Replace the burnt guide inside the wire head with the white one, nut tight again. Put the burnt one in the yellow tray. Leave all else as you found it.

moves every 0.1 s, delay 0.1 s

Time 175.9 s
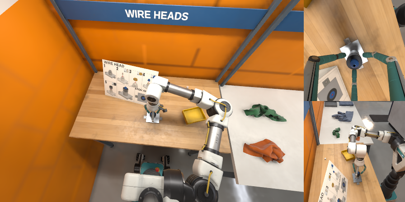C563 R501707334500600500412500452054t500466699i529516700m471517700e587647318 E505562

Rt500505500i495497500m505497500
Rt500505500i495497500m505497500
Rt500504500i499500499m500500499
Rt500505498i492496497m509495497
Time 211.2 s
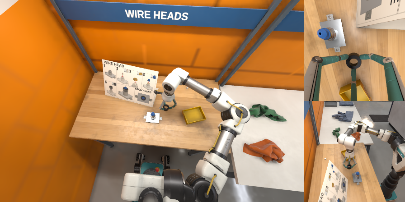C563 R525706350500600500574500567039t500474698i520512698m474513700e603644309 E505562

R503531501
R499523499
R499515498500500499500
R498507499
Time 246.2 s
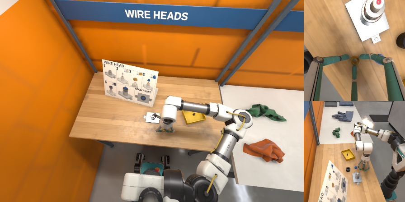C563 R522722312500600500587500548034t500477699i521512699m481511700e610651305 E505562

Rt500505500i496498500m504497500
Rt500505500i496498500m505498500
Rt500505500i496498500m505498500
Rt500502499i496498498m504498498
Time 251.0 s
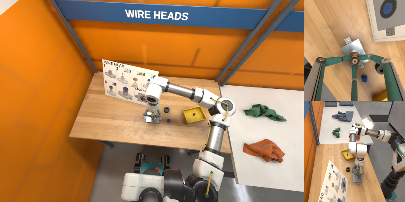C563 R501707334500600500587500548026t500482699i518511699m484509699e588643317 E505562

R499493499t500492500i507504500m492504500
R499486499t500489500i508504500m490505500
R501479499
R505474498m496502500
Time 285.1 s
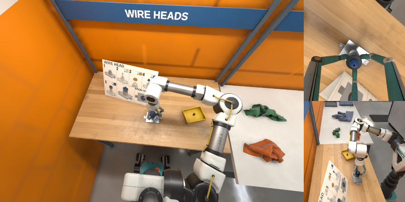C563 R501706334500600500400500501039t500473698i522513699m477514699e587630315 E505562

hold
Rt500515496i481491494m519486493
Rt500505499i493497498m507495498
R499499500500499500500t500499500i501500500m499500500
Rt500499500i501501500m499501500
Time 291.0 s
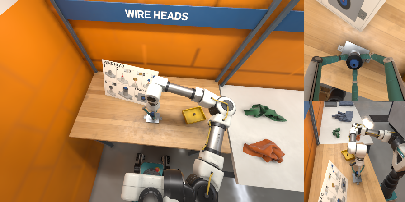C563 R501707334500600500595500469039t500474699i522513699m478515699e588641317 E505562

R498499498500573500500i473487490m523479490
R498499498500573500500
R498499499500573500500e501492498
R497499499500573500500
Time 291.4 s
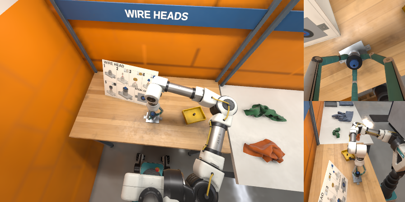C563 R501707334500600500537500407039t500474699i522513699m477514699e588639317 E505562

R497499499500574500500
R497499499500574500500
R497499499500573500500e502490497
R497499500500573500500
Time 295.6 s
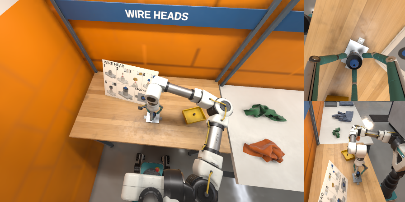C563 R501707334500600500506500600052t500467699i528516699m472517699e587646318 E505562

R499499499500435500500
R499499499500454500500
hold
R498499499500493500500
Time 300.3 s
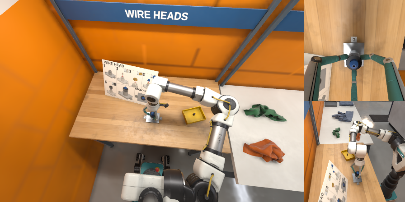C563 R501707334500600500442500418040t500473698i520514699m475513699e587636316 E505562

R498498499t500499500i501501500m499500500
R498497499t500498500i501501500m498501500
R499493499t500492500i507504500m494504500
R499487499t500485501i513507500m490506500
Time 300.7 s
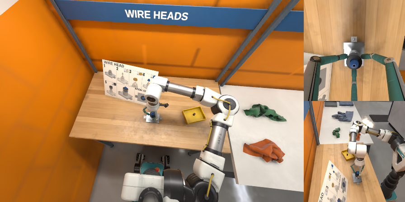C563 R501707334500600500442500418045t500471698i523515699m474514699e587636316 E505562

R499477499t500483501i516508500m487508500
R499470499500498500500t500483501i516508500m485509500
R500467497501487500500t500484500i515508500m485509500
R501468494503474501500t500483500i515508500m485509500
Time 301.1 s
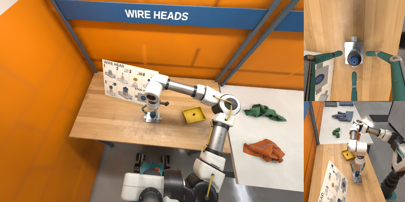C563 R501700334500600500443500418083t500450699i541524699m459523699e587633316 E505562

R504470489504459501500t500488500i512506500m489507500
R506471483506449501500t500495500i507504500
R508473479507441499500t500499500
R509475477508437498500
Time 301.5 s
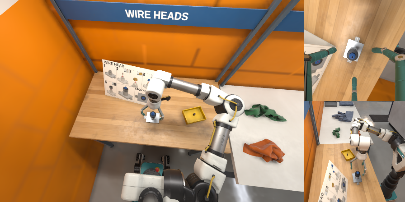C563 R503690331498600504481503402119t500434699i557533699m443533700e590630314 E505562

R509477476508434497500e518497489
R509479475508434496500
R509480475508437495500
R509481475508443495500
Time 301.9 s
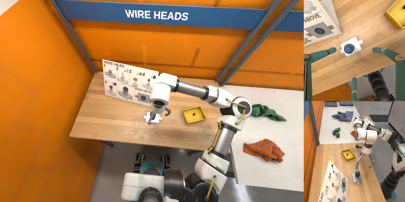C563 R506682324495599511555512418120t500434699i557533699m443533699e596628311 E505562

R508483478507451495500
R507484480506460495500
R505486484505471496500
R503489488504480497500
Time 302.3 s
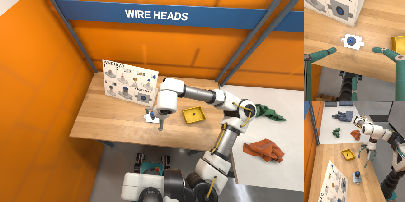C563 R509676317492598517594513467120t500434699i557533699m443533699e599629309 E505562

R502493493502489498500
hold
hold
hold
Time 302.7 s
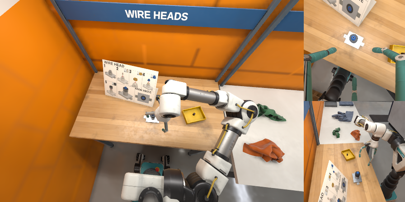C563 R510673314492598519598511485120t500434699i557533699m443533699e600628308 E505562

hold
hold
hold
hold
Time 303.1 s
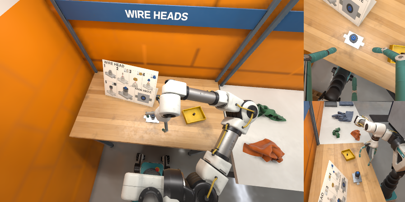C563 R510673314492598519598511485120t500434699i557533699m443533699e600628308 E505562

hold
hold
hold
hold
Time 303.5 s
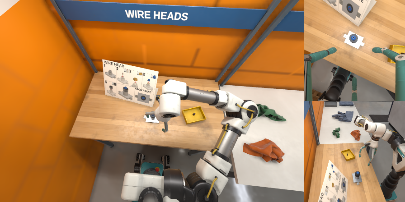C563 R510673314492598519598511485120t500434699i557533699m443533699e600628308 E505562

done
